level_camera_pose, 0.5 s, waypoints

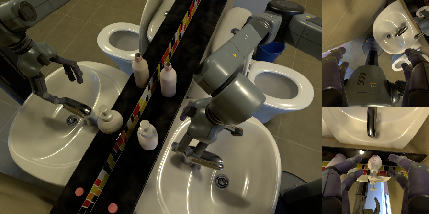R 47 657 267, -33 94 12, -29 2 -96, 70, tips 22 -45 176, 22 45 176, -22 45 176, -22 -45 176. L 299 333 7, 0 100 0, -37 0 93, 151, tips 22 88 176, 22 -88 176, -22 -88 176, -22 88 176. Camera 856, -4 88 48, 100 4 0
R512664317467594512471502404070t500500500i500500500m500500500r500500500 L575583252500600500463500593151t500500500i500500500m500500500r500500500

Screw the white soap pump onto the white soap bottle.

done
